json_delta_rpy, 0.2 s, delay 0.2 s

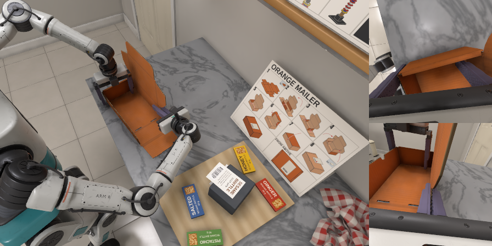R 565 -115 843, 16 93 -34, 99 -17 0, 3. L 501 79 821, 2 7 -100, 95 -30 0, 128. Base. Camera 148 -666 1694, 42 39 -82, 67 -74 0

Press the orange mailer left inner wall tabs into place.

{"right": {"grip": 0.00}, "left": {"position": {"x": -0.2, "y": 7.8, "z": 2.2}, "rotation": {"roll": 2.3, "pitch": -1.1, "yaw": -8.0}}}
